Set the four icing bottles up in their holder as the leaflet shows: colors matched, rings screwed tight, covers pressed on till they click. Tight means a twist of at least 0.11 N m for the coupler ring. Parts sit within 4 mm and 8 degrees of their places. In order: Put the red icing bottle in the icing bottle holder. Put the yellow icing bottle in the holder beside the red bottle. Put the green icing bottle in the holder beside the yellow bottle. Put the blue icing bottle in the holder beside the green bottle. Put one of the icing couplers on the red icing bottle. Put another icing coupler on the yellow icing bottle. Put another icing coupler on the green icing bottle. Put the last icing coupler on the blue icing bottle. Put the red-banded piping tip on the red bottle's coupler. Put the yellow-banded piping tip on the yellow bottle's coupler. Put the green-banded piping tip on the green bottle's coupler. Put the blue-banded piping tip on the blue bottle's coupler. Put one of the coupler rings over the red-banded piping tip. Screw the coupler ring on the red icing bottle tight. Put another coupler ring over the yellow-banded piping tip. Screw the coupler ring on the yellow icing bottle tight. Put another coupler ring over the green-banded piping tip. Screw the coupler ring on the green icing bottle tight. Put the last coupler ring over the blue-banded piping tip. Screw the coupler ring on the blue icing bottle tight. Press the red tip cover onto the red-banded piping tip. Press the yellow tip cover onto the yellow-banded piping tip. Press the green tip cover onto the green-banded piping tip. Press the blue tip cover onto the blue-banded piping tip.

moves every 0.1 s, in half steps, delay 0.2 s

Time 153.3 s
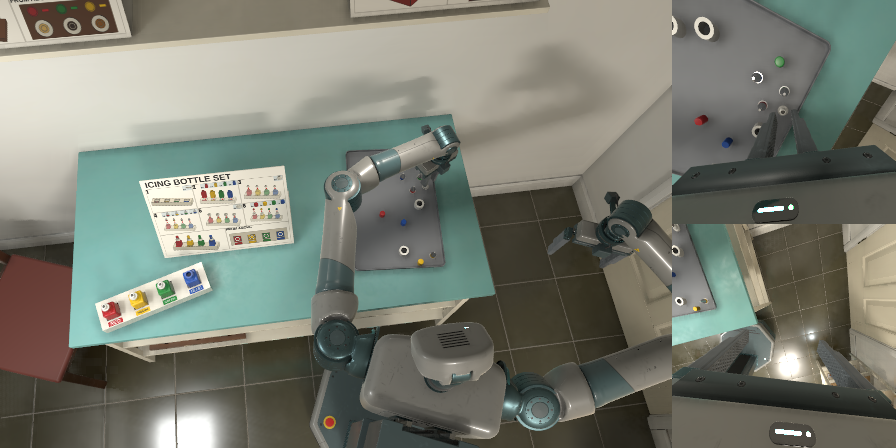C568 R674832362500600500596500472128e725792300 L593896450500600500582500557027e518831409

hold
hold
L497510500
L497524500
L497538500
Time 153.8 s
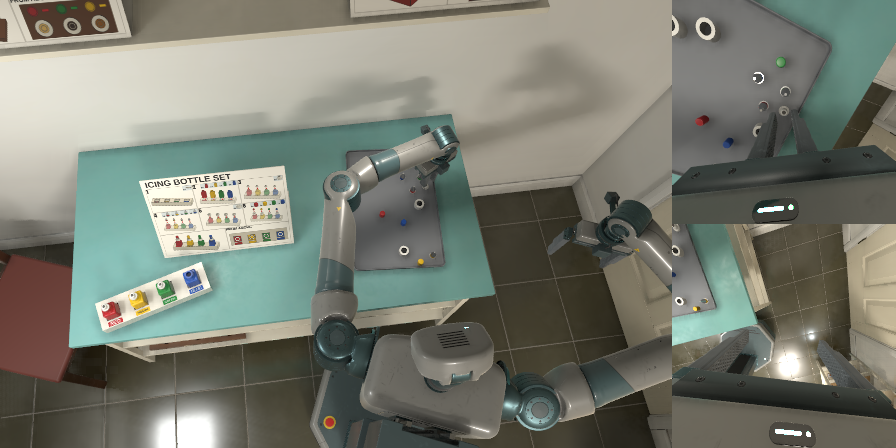C568 R674832362500600500596500472128e725792300 L592896450500600500582500557027e517832409

L499540498
L498534497
L498524497
hold
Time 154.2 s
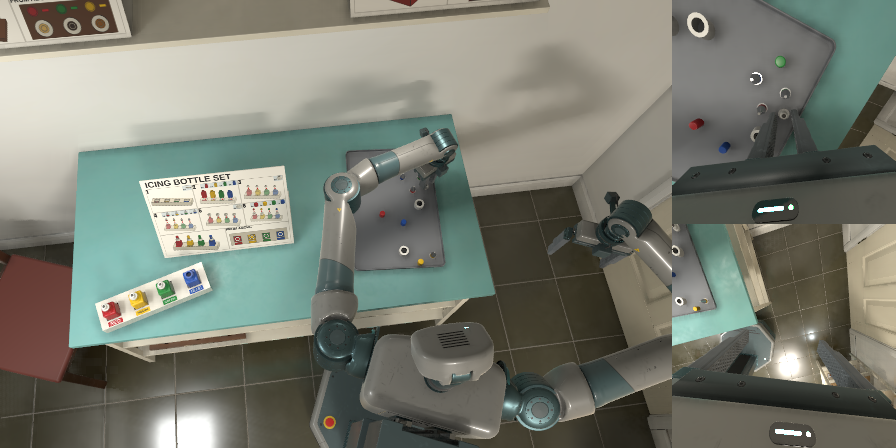C568 R674832362500600500596500472128e725792300 L592902450500600500582500557027e517834408

L497504500
hold
L497498500500500500473
hold
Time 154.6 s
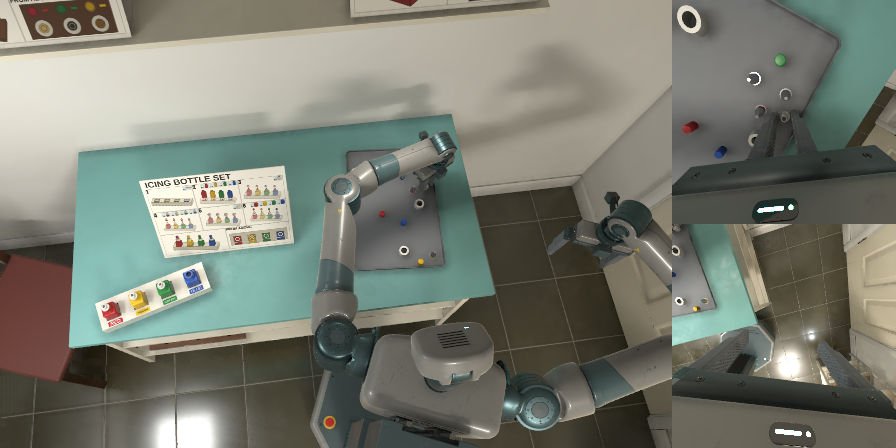C568 R674832362500600500596500472128e725792300 L592905450500600500582500557027e517836408

L498498497
hold
L498496497
L497480500
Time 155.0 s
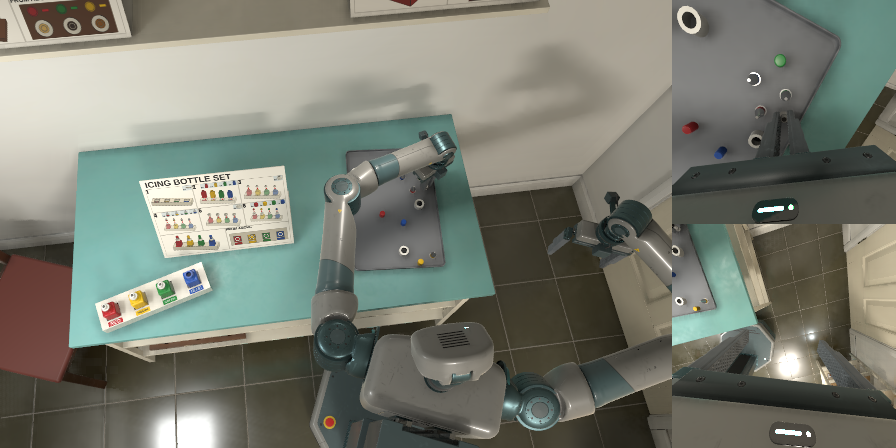C568 R674832362500600500596500472128e725792300 L592905450500600500582500557013e518836408

L496460498
L486432491
L469414481
L438414464
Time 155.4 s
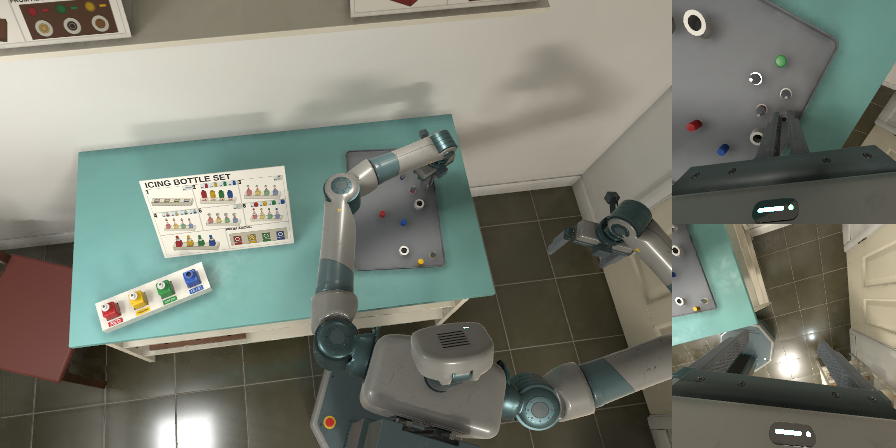C568 R674832362500600500596500472128e725792300 L592900449500600500582500557013e516833408

L412428448
L388450436
L377464432
L373476430
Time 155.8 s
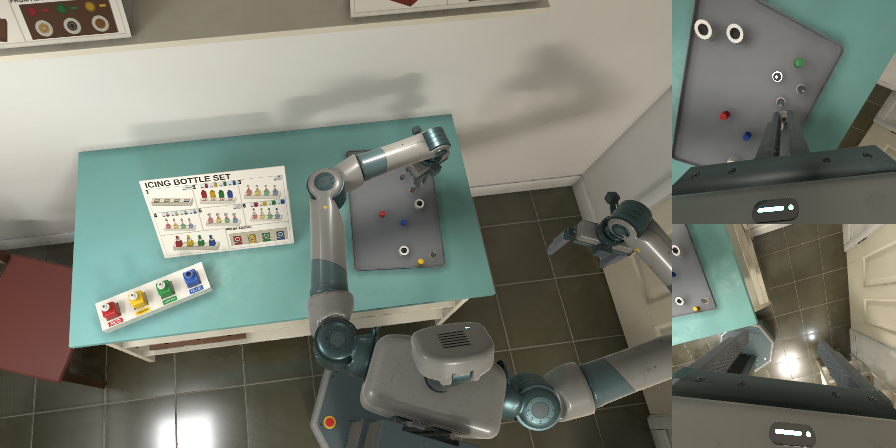C568 R674832362500600500596500472128e725792300 L579887442500600501582499557013e500828409

L373484430
L372488428
L372490431
L370490432
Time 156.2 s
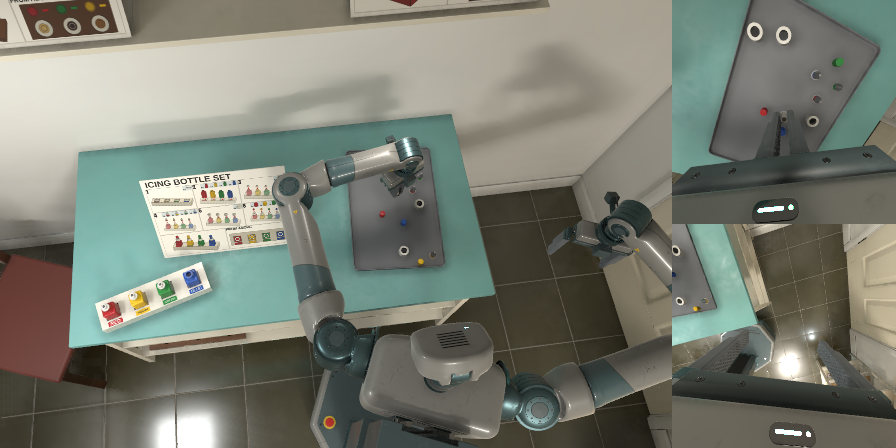C568 R674832362500600500596500472128e725792300 L561884432501600501582499557013e483827406

L368490433
L368490433
L370490435
L371490436e384486417
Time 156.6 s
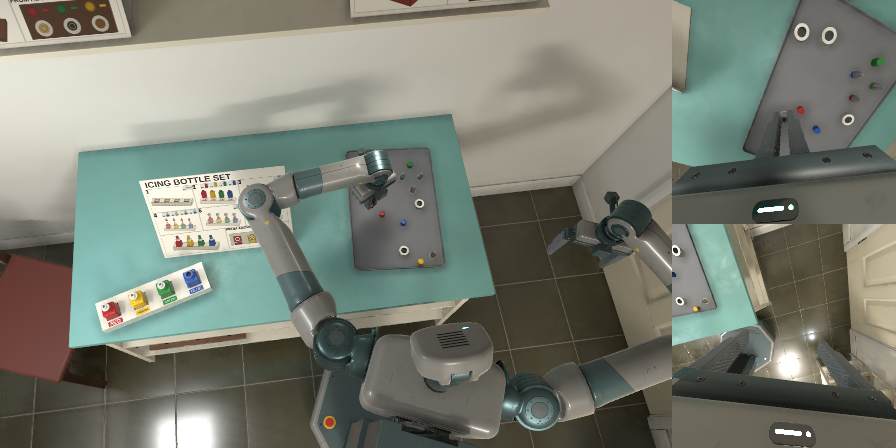C568 R674832362500600500596500472128e725792300 L539882421501600501582499557013e461827397

L369490438e388482409
L368490439
L368490439
L369490440
